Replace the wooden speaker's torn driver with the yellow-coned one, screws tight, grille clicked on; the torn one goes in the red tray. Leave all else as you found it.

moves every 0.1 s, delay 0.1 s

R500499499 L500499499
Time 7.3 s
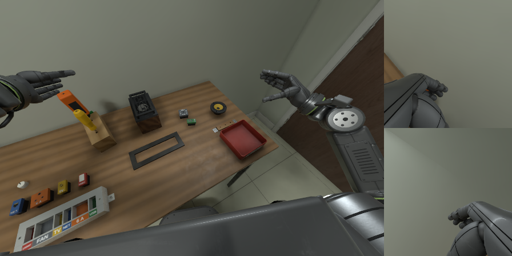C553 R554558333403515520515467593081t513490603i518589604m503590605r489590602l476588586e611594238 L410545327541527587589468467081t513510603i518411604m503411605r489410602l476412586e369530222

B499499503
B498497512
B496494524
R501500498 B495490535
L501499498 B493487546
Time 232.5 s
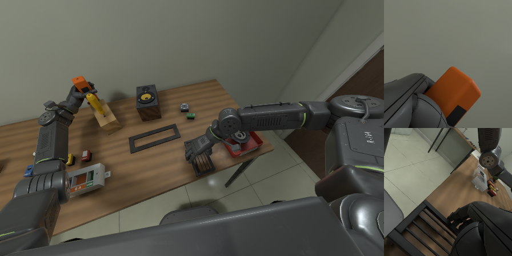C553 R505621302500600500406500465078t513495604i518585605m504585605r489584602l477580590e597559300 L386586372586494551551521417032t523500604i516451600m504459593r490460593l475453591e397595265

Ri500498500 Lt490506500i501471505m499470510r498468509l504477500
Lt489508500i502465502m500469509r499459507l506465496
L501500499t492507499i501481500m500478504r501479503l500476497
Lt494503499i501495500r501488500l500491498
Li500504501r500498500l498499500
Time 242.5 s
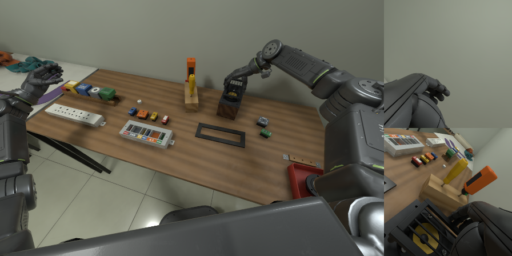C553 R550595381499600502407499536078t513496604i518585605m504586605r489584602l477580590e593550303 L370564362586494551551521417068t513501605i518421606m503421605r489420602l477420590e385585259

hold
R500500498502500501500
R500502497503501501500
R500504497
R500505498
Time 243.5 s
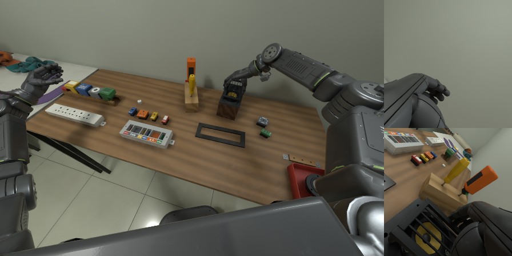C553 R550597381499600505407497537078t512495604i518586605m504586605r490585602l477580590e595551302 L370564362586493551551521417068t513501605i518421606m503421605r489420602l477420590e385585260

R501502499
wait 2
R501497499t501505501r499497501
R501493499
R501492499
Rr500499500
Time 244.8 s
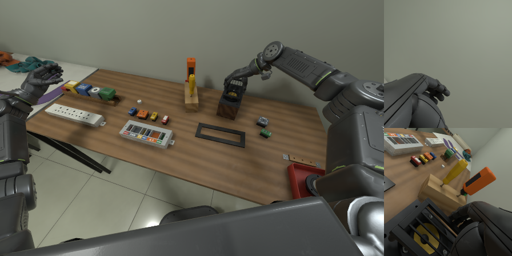C553 R550596381498600506407496537078t513495604i518586605m504586605r489585602l477580590e595551301 L370564362586494551551521417068t513501605i518421606m503421605r489420602l477420590e385585259

R501505499
R500505499
R500506499t499505501
hold
hold
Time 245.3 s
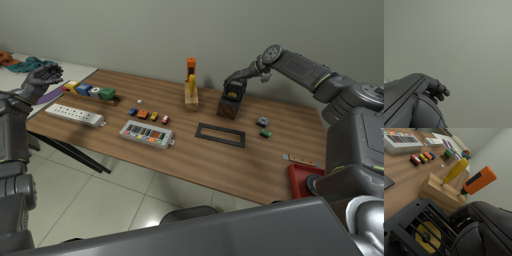C553 R550598381497600507407495537078t512495604i518586605m504586605r489585602l477580590e595552301 L370564362586494551551521417068t513501605i518421606m503421605r489420602l477420590e385585260

hold
R501497499
R501493499
R500493499
R500494498
R500497498
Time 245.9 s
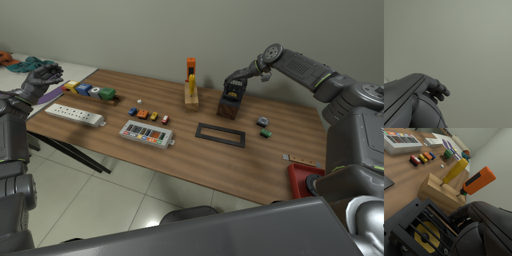C553 R550596381497600506407495537078t512495604i518586605m504586605r489585602l477580590e595552301 L370564362586494551551521417068t513501605i518421606m503421605r489420602l477420590e385585259

hold
hold
R500501499500500501500
R501502499501500502500
R501504498501500503500
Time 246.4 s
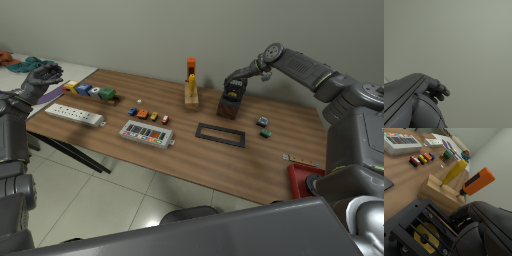C553 R550597381496600507407494537078t512495604i518586605m504586605r489585602l477580590e595552301 L370564362586494551551521417068t513501605i518421606m503421605r489420602l477420590e385585259

R501505498
R500505499e498500501
R500505499
hold
hold
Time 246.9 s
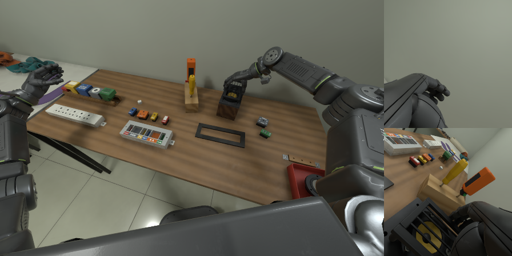C553 R550599381494600507407492537078t512495604i518586605m504586605r489585602l477580590e596553301 L370565362586494551551521417068t513501605i518421606m503421605r489420602l477420590e385586260

hold
R501498499
R501493499
R501493499
hold
hold
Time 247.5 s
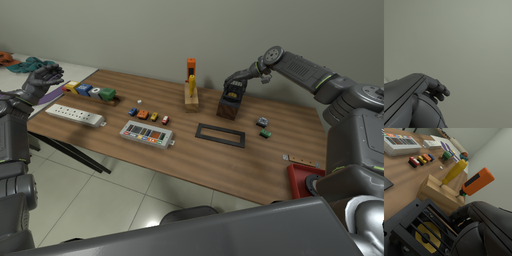C553 R550598381494600507407492537078t512495604i518586605m504586605r489585602l477580590e596552300 L370565362586494551551521417068t513501605i518421606m503421605r489420602l477420590e385586259

hold
R500499499
hold
R500500499
R500501499500501502500
R500503498
R500504498
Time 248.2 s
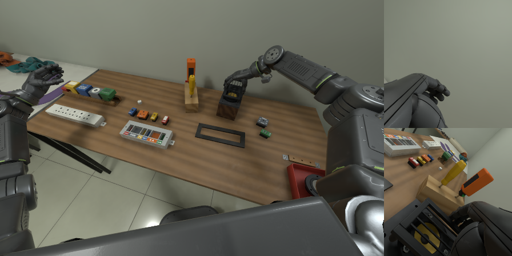C553 R550598381493599507408491537078t512495604i518586605m504586605r489585602l477580590e596553300 L370565362586494551551521417068t513501605i518421606m503421605r489420602l477420590e385586259

R500505499501500501500
R501505499
R501505499
hold
hold
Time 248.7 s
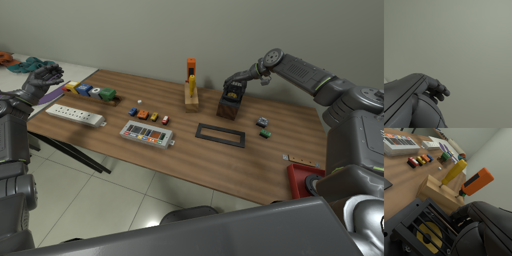C553 R550599381492599508408490537078t512495604i518586605m504586605r489585602l477580590e596554300 L370565362586493551551521417068t513501605i518421606m503421605r489420602l477420590e385586260

hold
R501498499
R501494499
R501493499
hold
hold
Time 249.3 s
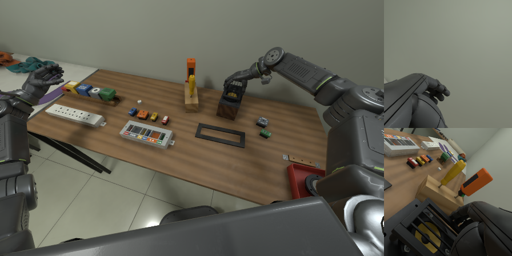C553 R550598381492599508408490537078t512495604i518586605m504586605r489585602l477580590e596553300 L370565362586494551551521417068t513501605i518421606m503421605r489420602l477420590e385586259

hold
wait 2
R500500499500500501500
R501502499500500502500
R501504499
R501505499
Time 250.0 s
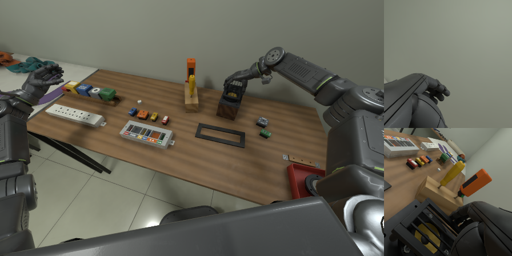C553 R550598381491599508408489537078t512495604i518586605m504586605r489585602l477580590e597554300 L370565362586494551551521417068t513501605i518421606m503421605r489420602l477420590e385586260

R500505498
R500505498
hold
Rt502505501
R500503499
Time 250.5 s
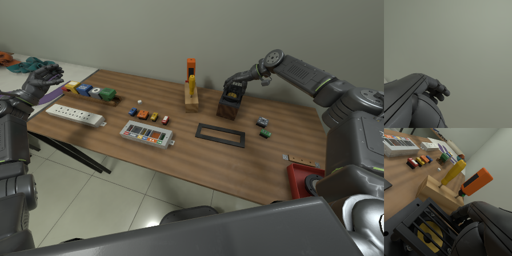C553 R550600381490599508408488537078t512496604i518587604m504586605r489585602l477580590e597555300 L370565362586494551551521417068t513501605i518421606m503421605r489420602l477420590e385586260

hold
hold
R500498499
R500494499
R500493499
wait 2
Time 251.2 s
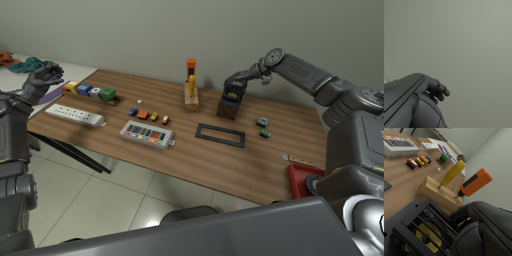C553 R550598381490599508408488537078t513495604i518586604m504586605r489585602l477580590e596554300 L370565362586494551551521417068t513501605i518421606m503421605r489420602l477420590e385586259

Rt499505500
hold
hold
R499500495500498501500
R497500491499497502500
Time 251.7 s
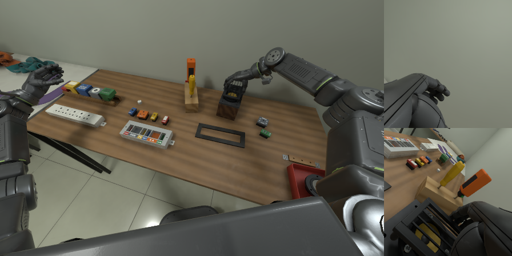C553 R550598381490599508408488537077t513497604i518587604m504586605r489585602l477580590e597554300 L370565362586494551551521417068t513501605i518421606m503421605r489420602l477420590e385586259

R498502491
R499504494
R499506497
R500506498
R500504499
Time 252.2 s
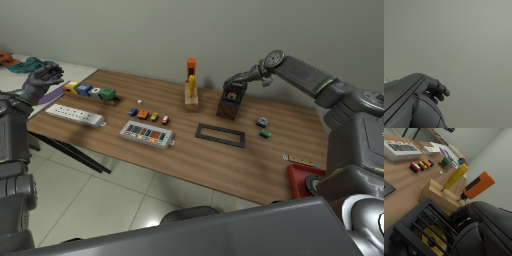C553 R549600379488599507407487535077t513497604i518587604m504586605r489585602l477580590e598555299 L370565362586494551551521417068t513501605i518421606m503421605r489420602l477420590e385586260

hold
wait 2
R500501499t499502500i500498501r500499500
R500499499t499500500i500499500r500500501
Rt500499500i500501500m500501500r500501500l500501500
Rt500498500i500501500m500502500r500502500l500502499
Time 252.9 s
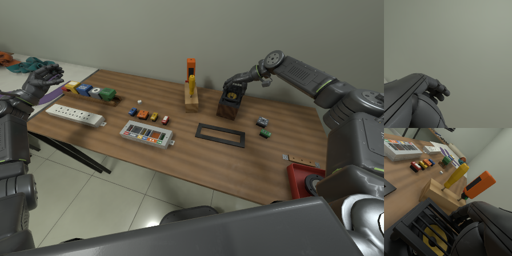C553 R549600379489599506407487535079t513496604i518588604m504586605r489586602l477580590e597555299 L370565362586494551551521417068t513501605i518421606m503421605r489420602l477420590e385586260

R500498501499501497500t500498500i500502500m500503500r500503500l500503499
R501497504497502494500t500497500i500502499m500503500r500503500l500503499
R501495506495503491500t500493499r500504500l500506497
R501495507495504491500t500495499r500502500
R500496504496503493500i500501500
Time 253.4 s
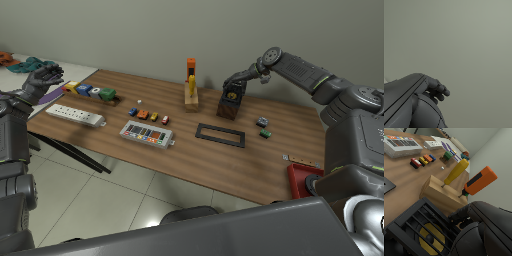C553 R549599380497600502408497538081t513489603i518588605m504589605r489591602l477587586e594553302 L370565362586494551551521417068t513501605i518421606m503421605r489420602l477420590e385586260

hold
Rt500501500r500499500
hold
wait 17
Rt500509501i500493501m500495500r500494500l500497502
hold
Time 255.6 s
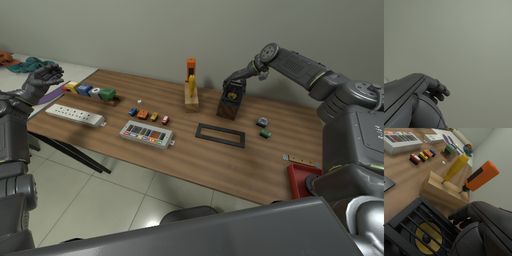C553 R550598381500600500408500539081t513490603i518589604m504589605r489590602l477588586e593552303 L370565362586494551551521417068t513501605i518421606m503421605r489420602l477420590e385586259

Ri500493501m500495500r500494500l500497502
Rt500502501i500499500m500495500r500495500l500496502
Rt500511501i500494501m500498500r500498501l500495503
Rt501529500i500486502m500494500r500496501
R501499499t502544496i499478502m500491501r501494501
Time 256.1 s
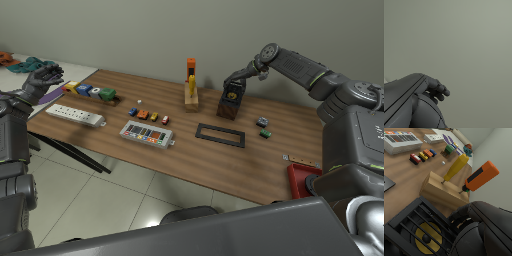C553 R550598381500600500408500539076t513496604i518584605m504584605r489584602l477580590e593552303 L370565362586494551551521417068t513501605i518421606m503421605r489420602l477420590e385586259

Rt502544495i499477502m500489501r501494501e498498501
Rt502540496i499479502m500490501
Ri499478501r500494501
Rt502545493i499475501m500488500
Rt503550490i499472500m500486499r500493501
Rt503552489i499471500r500492501
Rt503551489
R500500499t503546493i500475501m500488500r501493501
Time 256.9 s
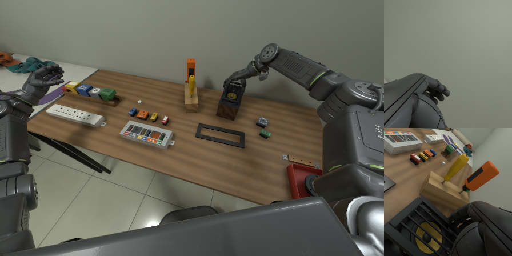C553 R550599381500600500408500539074t513498604i517583605m503584605r489584602l477578590e593552303 L370565362586494551551521417068t513501605i518421606m503421605r489420602l477420590e385586260

R500503499t502541495i500478501m500490500r501494501
R500506499t502537497i500480502
R500508499t502537497m500491501r500495501
R500511499
R500514499t502540495i499479501m500490500
R500516499t503543494i499477501m500489500r500494501
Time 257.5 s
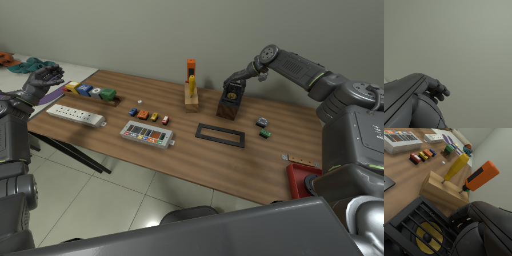C553 R550600382500600501408500540074t512497604i518584605m503584605r489585602l477578590e593552304 L370565363586493551551521417068t513501605i518421606m503421605r489420602l477420590e385586261

R500516500t503544494i499476501
Rt503543494i500477501
R500514500t503542495i500478502m500490501r501495501
Rt503541496
hold
hold
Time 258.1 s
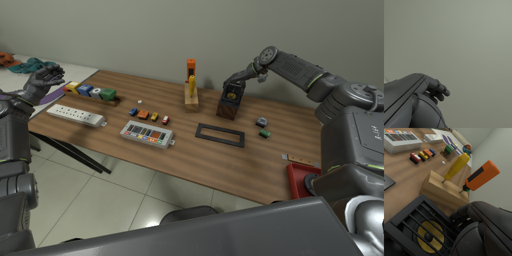C553 R550600382499600501408499540075t512497604i518584605m503584605r490585602l477578590e592553305 L370565363586493551551521417068t513501605i518421606m503421605r489420602l477420590e386586262

R500508500
R500504500
R500499500t503542495
R500496499
R499496499t502545493i499476501m500489500
R499496499
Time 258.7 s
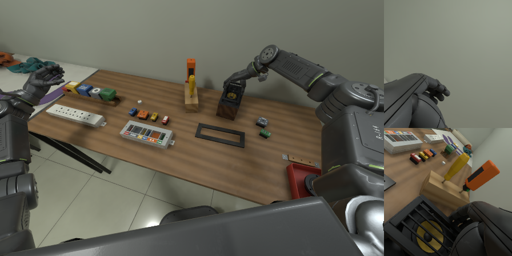C553 R550599381500600500408500539074t513497604i518584605m503584605r490585602l477578590e592552303 L370565363586494551551521417068t513501605i518421606m503421605r489420602l477420590e385586260

Ri499475501m500488500
hold
Rt501543494
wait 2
Rt502549490i499471500m500486500r500493501
Rt502551489
R500496498t502550490
R500495498t501545493i500474501m500487500r501494501
Rt501540495i500477501m500489500r501495501
Rt500536497i500480502m500490500
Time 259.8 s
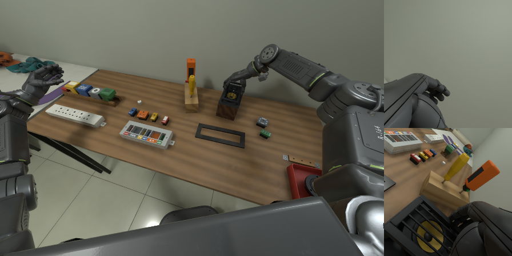C553 R550599381500600500408500539074t513498604i518584605m503585605r490585602l477578590e593552302 L370565362586494551551521417068t513501605i518421606m503421605r489420602l477420590e385586259

R500495498t500534498m500491501r500496501
Rt500535497m500491500
Rt501540495i499477501m500489500
Rt502545493i499474501m500487500r500495501
Rt500522500i500488502m500494500r500498500
Rt500499500i501500500m500500501r501500500l500501500
Rt500498500i500501500m500501500r500501500
Rt500498500i500502500m500502500r500502500l500502499
Rt500499501i500502500m500503500r500503500l500502499
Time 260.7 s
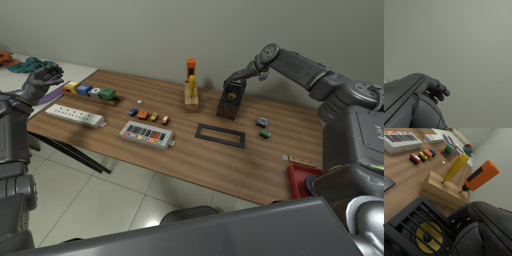C553 R550598381500600500408500539079t512495604i518586605m503586606r490586602l477579590e593552303 L370565362586494551551521417068t513501605i518421606m503421605r489420602l477420590e385586259

Rt500498500i500503500m500503500l500503499
Rt500495499i500503499r500502500l500507496
Rl500507496
Ri500501500
Rl499504498
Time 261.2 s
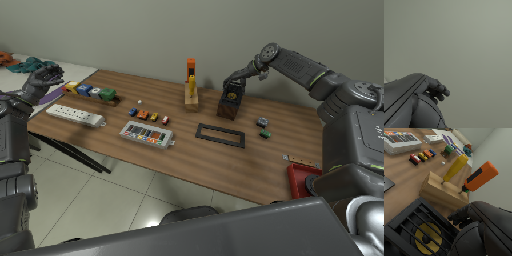C553 R550598381500600500408500539081t512490603i518587605m503589606r490590602l477584588e593552303 L370565362586494551551521417068t513501605i518421606m503421605r489420602l477420590e385586259

hold
hold
R500492499
R500479498e499490502
R500468494e502485499
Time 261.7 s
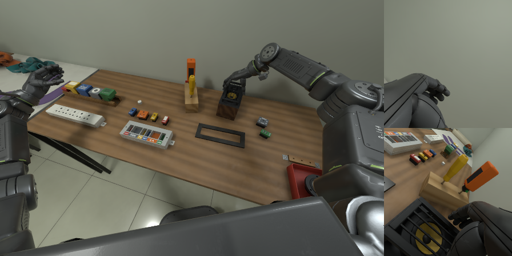C553 R550597381500600500408500539081t512489603i518589604m503589606r490590602l476588586e593551303 L370565362586494551551521417068t513501605i518421606m503421605r489420602l477420590e385586259

R500463487e508483494
R500462476e517484486
R500463465e524485479
R500463456
R500463452
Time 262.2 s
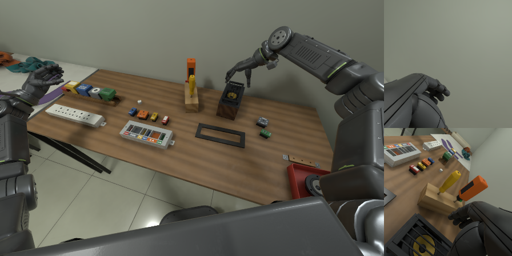C553 R549583375501600500408500540081t512489603i518589604m503589606r490590602l476588586e598545298 L370565362586494551551521417068t513501605i518421606m503421605r489420602l477420590e385586259

R500470460
R500482475
hold
hold
hold
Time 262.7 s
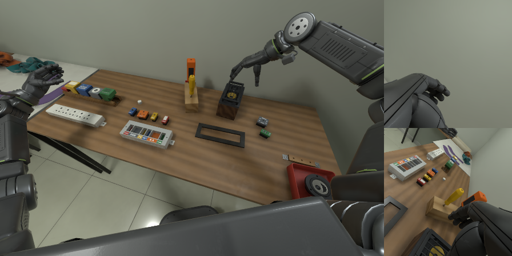C553 R549573361500600500408500540081t512489603i518589604m503589606r490590602l476588586e606542290 L370565362586494551551521417068t513501605i518421606m503421605r489420602l477420590e385586260

hold
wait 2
R501501499
R501502499
hold
hold
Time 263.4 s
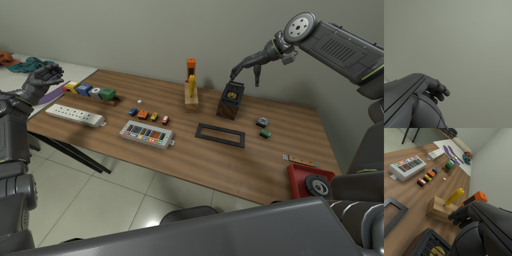C553 R549573361500600500408500539081t512489603i518589604m503589606r490590602l476588586e607542290 L370565362586494551551521417068t513501605i518421606m503421605r489420602l477420590e385586260

hold
hold
hold
hold
hold
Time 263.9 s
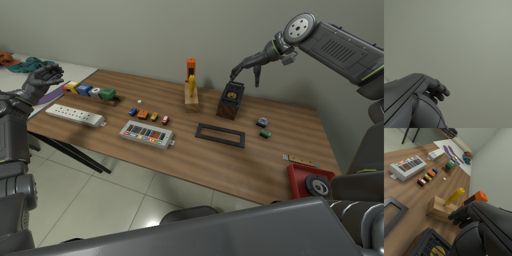C553 R549573361500600500408500539081t512489603i518589604m503589606r490590602l476588586e607542290 L370565362586494551551521417068t513501605i518421606m503421605r489420602l477420590e385586260

hold
hold
hold
hold
hold
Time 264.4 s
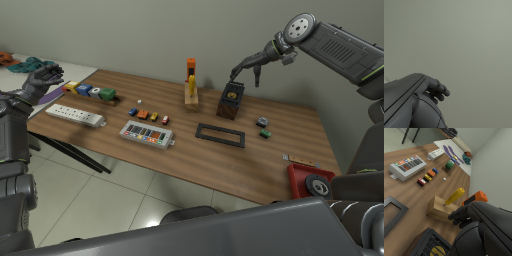C553 R549573361500600500408500539081t512489603i518589604m503589606r490590602l476588586e607542290 L370565362586494551551521417068t513501605i518421606m503421605r489420602l477420590e385586260

done
